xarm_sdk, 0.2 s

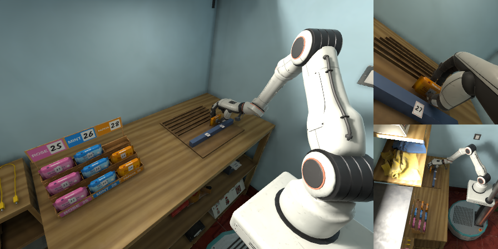R 702 -252 875, 42 5 -90, 90 12 43, 29, tips 22 41 177, 34 92 178, 9 92 178, -14 57 94, -30 55 84. Base. Camera 56 459 1493, 65 -48 -59, -57 -82 4
arm.set_servo_cartesian([701.9, -252.3, 875.1, 154.8, 0.4, 97.4])
arm.set_gripper_position(182)
arm.move_thumb(21.6, 41.2, 177.0)
arm.move_index(33.9, 91.8, 178.0)
arm.move_middle(9.0, 91.6, 178.4)
arm.move_ring(-13.9, 56.8, 93.7)
arm.move_little(-30.1, 55.1, 84.4)
base.move(0.0, 0.0, 0.0)

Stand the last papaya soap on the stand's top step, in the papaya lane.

arm.set_servo_cartesian([701.9, -251.4, 875.3, 154.9, 0.4, 97.4])
arm.set_gripper_position(167)
arm.move_thumb(21.5, 44.3, 177.0)
arm.move_index(33.9, 89.8, 178.0)
arm.move_middle(9.0, 88.7, 178.4)
arm.move_ring(-14.0, 57.0, 93.8)
arm.move_little(-30.6, 55.8, 83.6)
base.move(0.0, -0.1, 0.0)
